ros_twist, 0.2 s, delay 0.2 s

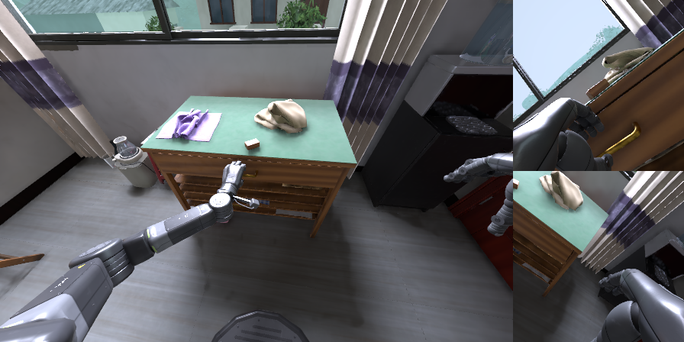R 419 -365 348, 0 0 -100, 100 -1 0, 96, tips 15 -12 123, 21 106 124, 4 106 125, -13 107 122, -28 104 102. L 654 161 96, 68 0 -73, -73 1 -68, 34, tips 15 -22 124, 21 -71 125, 4 -71 125, -12 -72 122, -27 -74 109. Base. Head 9 36. Camera 171 12 636, 68 12 -72, 15 -99 -3

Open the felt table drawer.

right_twist: {linear: {x: 0.000, y: 0.000, z: 0.000}, angular: {x: 0.00, y: 0.00, z: 0.00}}
right_gripper: {position: 0.096}
right_thumb: {thumb_x: 0.000, thumb_y: 0.000, thumb_z: 0.000}
right_index: {index_x: 0.000, index_y: 0.000, index_z: 0.000}
right_middle: {middle_x: 0.000, middle_y: 0.000, middle_z: 0.000}
right_ring: {ring_x: 0.000, ring_y: 0.000, ring_z: 0.000}
right_little: {little_x: 0.000, little_y: 0.000, little_z: 0.000}
left_twist: {linear: {x: 0.020, y: -0.001, z: -0.020}, angular: {x: 0.00, y: 0.00, z: 0.00}}
left_gripper: {position: 0.034}
left_thumb: {thumb_x: 0.000, thumb_y: 0.000, thumb_z: 0.000}
left_index: {index_x: 0.000, index_y: 0.000, index_z: 0.000}
left_middle: {middle_x: 0.000, middle_y: 0.000, middle_z: 0.000}
left_ring: {ring_x: 0.000, ring_y: 0.000, ring_z: 0.000}
left_little: {little_x: 0.000, little_y: 0.000, little_z: 0.000}
cmd_vel: {linear: {x: 0.000, y: 0.000}, angular: {z: 0.00}}
head: {pan: 0.00, tilt: 0.00}
